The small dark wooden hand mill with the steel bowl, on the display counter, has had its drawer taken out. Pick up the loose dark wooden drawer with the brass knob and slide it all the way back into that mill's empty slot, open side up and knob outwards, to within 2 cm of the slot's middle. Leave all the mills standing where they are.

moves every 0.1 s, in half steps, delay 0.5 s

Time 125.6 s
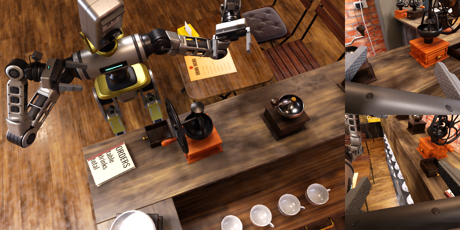C559 R402691409595531501509477403110e327736378 L532698429490515402407534515110e528760494

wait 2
L497502497502500501500
L494502492502502504500
L489504485503502508500e503500487
L486506480505504512500e504500480
L481506476507504514500e504500477
L477508472507504517500e504498477
L469510468510506519500e505498473
L465510464511506520500e505496470
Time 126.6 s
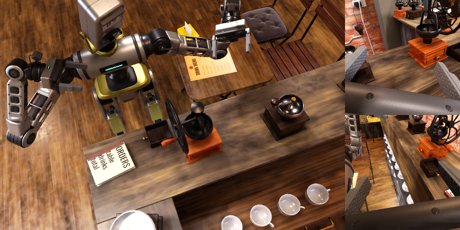C559 R402691409595531501509477403110e327736378 L532698428489516402406531516110e528760494

L459508462513506522500e504492464
L453508460516506522500e507488458
L447510460519506521500e508484460
L443510459519504521500e507484458
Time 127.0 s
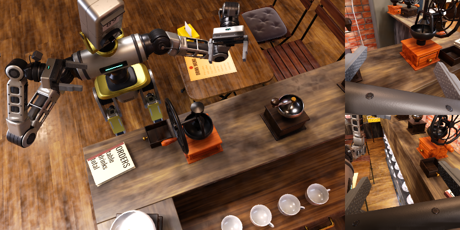C559 R402691409595531501509477403110e327736378 L527700422484519403404520520110e529760490

L439508461519502521500e505480454
L435508462521502521500e505476454
L432510465524500518500e505472454
L432512468524498515500e504468456
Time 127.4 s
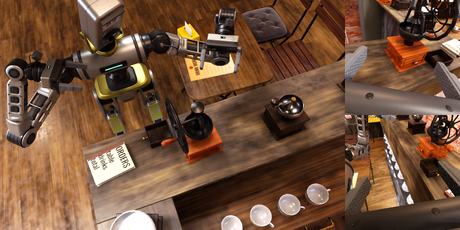C559 R402691409595531501509477403110e327736378 L518702414476526407403502525110e530758482

L433512471524496515500e503464457
L434512475524492512500e503458460
L438514481523488510500e501454462
L441516483522486508500e499456462
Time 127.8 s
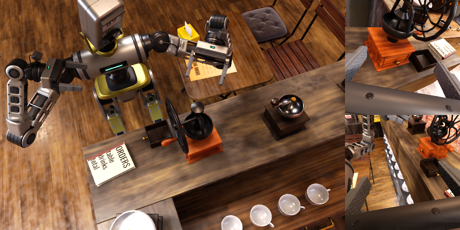C559 R402691409595531501509477403110e327736378 L505704405470536412405482525110e532754473

L445518487520484507500e497456466
L453518491520482504500e498450472
L458518493517480502500e497448476
L466520494514478502500e496452480
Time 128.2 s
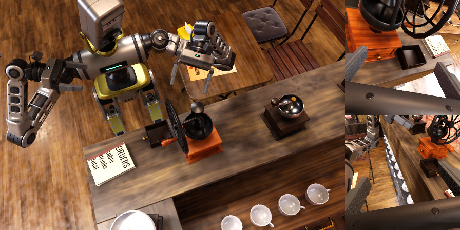C559 R402691409595531501509477403110e327736378 L490706399470549418406469516110e533745464

Re500500500 L473520495513476500500e498452487
L479518497511476499500e497448492
L486516498508476499500e495454493
L492516501506476500500e494460495
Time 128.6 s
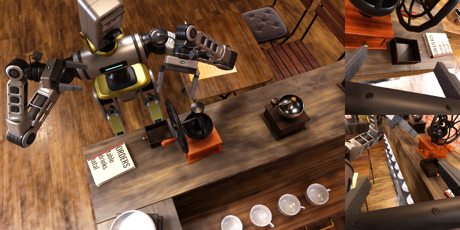C559 R402691409595531501509477403110e327736378 L479710396478560423406465499110e532735456

L494516500504478498500e494462498
L497512500503478497500e493462496
L502510501501480498500e494468500
L503508503501484498500e495472503
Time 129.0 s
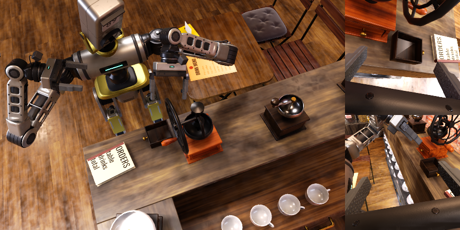C559 R402691409595531501509477403110e327736378 L474714395492567426408466479110e532724453

L504508501501486498500e496478502
L503506500500488500500e496482502
L502504501498492499500
L502502501498496499500
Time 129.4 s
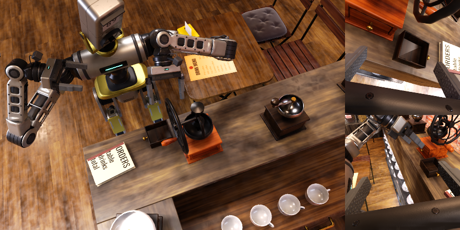C559 R402691409595531501509477403110e327736378 L473717395505569428413468463110e530716452

L500500500500498500500
hold
hold
hold
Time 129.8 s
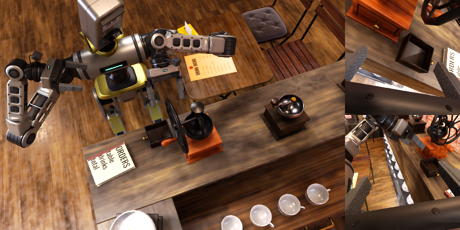C559 R402691409595531501509477403110e327736378 L473719395513569429417468454110e529711453

L495502493503492500497e491480492
L489504488506484500491e480462480
L482504482509474502500e468450467
L478504476510468503494e456446456
L475504473509466502500e447440460
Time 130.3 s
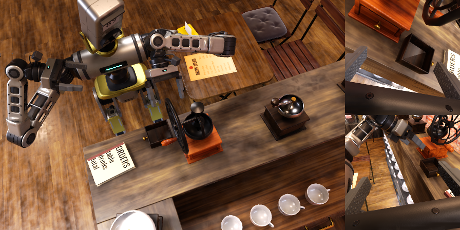C559 R402691409595531501509477403110e327736378 L474719396514569429418468453110e529711452

L474504472509464502494e442436466
L475504473510464503500e438436473
L475504473511464502494e436438476
L474506475511466502500e433444479
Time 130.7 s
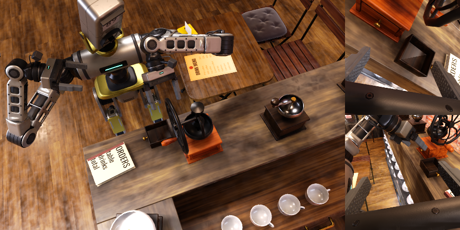C559 R402691409595531501509477403110e327736378 L471720393521572433424470443101e525704448

L473506474510466503494e429450481
L473506474510464503500e428460480
L473506474510464503494e427468477
L471508475511466502500e425472477
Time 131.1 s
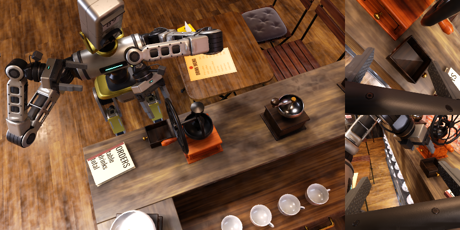C559 R402691409595531501509477403110e327736378 L466720387536577447442474423089e513691440

L471508475511466502493e421474482
L471510475510466503500e418482482
L471512478510464503494e418490482
L471518478511464502500e418500479
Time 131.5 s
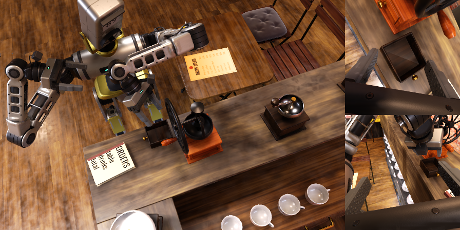C559 R402691409595531501509477403110e327736378 L461722382546581465465480408077e498680436

L471522478510466501495e427516471
L476526479509466502500e442534463
L479530482509468502497
L485526487507474501500
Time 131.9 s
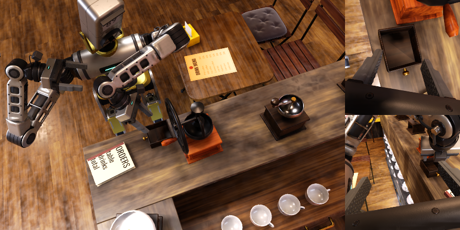C559 R402691409595531501509477403110e327736378 L454724376551584485491488401064e481675431

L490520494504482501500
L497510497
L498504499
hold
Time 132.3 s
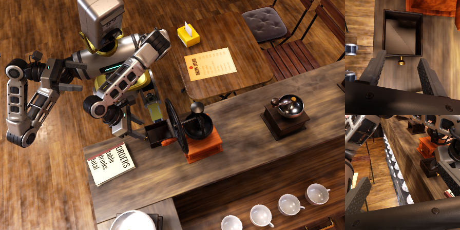C559 R402691409595531501509477403110e327736378 L449728372551586505518496402053e465678425

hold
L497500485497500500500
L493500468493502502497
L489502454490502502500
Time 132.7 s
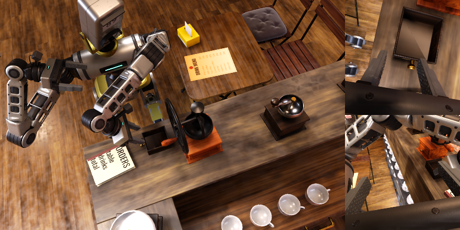C559 R402691409595531501509477403110e327736378 L446732370549586516531500405050e461684420

L488502447487502502500
L489502454487502502500
L492500467490502502500
L496500483
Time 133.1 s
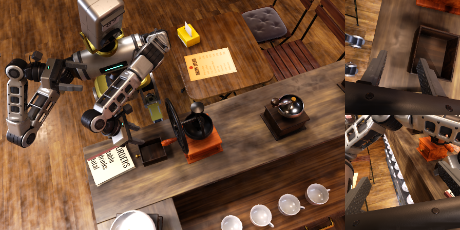C559 R402691409595531501509477403110e327736378 L446732368549586515531499405050e460685420

L500500494
hold
hold
L497520485497500500492
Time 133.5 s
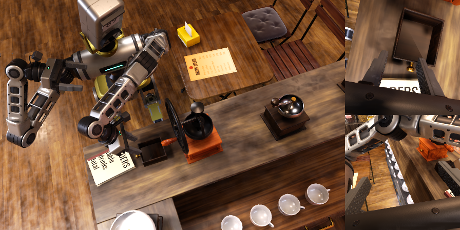C559 R402691409595531501509477403110e327736378 L444733359548588508530492405047e453690417

L495542472494502500483
L498552477e509528484
L505544491497500500500
L506526500
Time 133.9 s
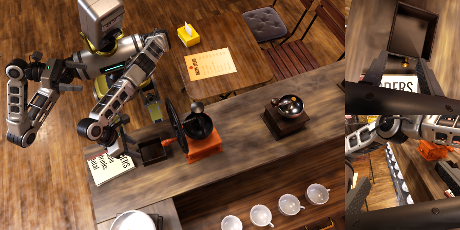C559 R402691409595531501509477403110e327736378 L443733356547588506530490405047e452692416

hold
hold
L500500500500500500470
hold
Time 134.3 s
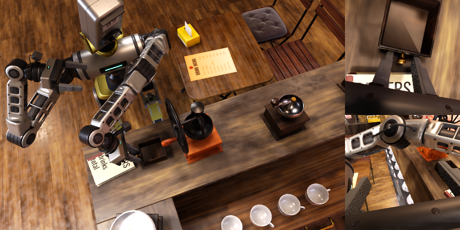C559 R402691409595531501509477403110e327736378 L443741352547588503529488405030e452696414

hold
hold
L500498500
L503488503
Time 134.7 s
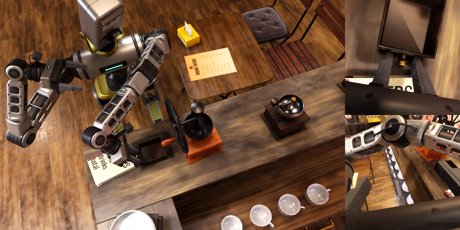C559 R402691409595531501509477403110e327736378 L443743352547588503529487405029e454697413

L507476504
L509472505
L507478504
L505486504
hold
